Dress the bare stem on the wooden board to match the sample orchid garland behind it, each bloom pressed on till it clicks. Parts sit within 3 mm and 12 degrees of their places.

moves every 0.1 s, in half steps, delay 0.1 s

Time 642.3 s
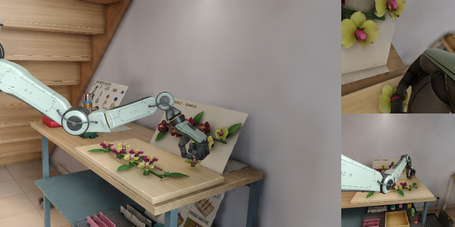C511 R529605552500600500596500473000t522540629i524567632m508552577r487550569e415571549

R479452484m500501499r500502499
R464460470
R451470456
R436484443500502502500
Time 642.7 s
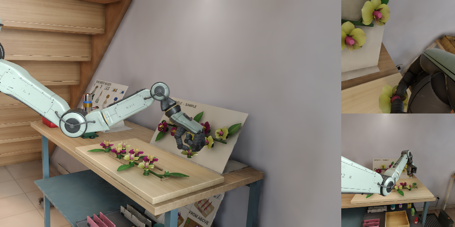C511 R523596547501600500596499473001t522540629i524567632m508554576r487552568e414572548

R427496438
R432506442
R444512450
R458514463
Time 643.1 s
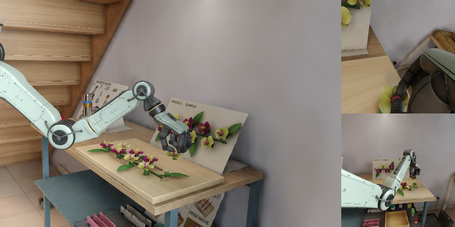C511 R509595535501600500596499472001t522540629i524567632m508554576r487552568e405583541

R471514475
R486508488500502502500
hold
hold
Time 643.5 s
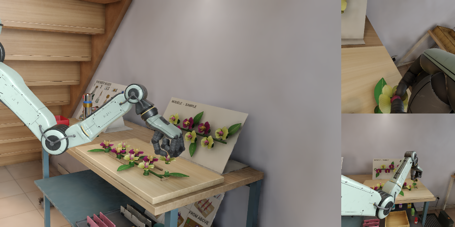C511 R503597530501600500596499471001t522540629i524567632m508554576r487552568e401587539

R500514498
R498528498500498502500
R498530498
R500522500
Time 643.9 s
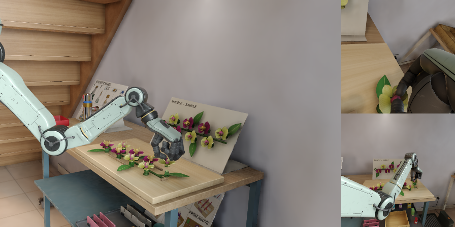C511 R503601530499600500596501472001t522540629i524567632m508554576r487552568e400588539

R500516500500500498500
R498512500
R498508500
R500510500
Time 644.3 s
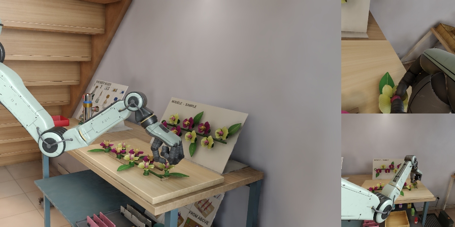C511 R503605530500600500596500472001t522540629i524567632m508554576r487552568e398589539

R500514500
R498516500
R498518500
R498524500
